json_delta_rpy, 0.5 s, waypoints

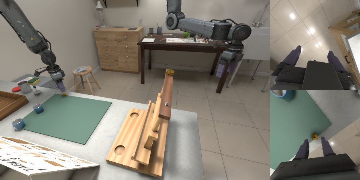R -90 -493 65, 0 0 -100, -98 -21 0, 42. L 443 337 169, 0 0 -100, 0 -100 0, 94. Base. Camera 776 -413 513, -73 39 -56, 49 87 -4

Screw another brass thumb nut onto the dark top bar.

{"right": {"position": {"x": 0.5, "y": 0.0, "z": -45.5}, "rotation": {"roll": -0.1, "pitch": 0.0, "yaw": 0.5}}, "left": {"position": {"x": 0.2, "y": 0.1, "z": 0.3}}, "base": {"forward": 0.1, "left": 0.1, "turn_left": 0.0}}
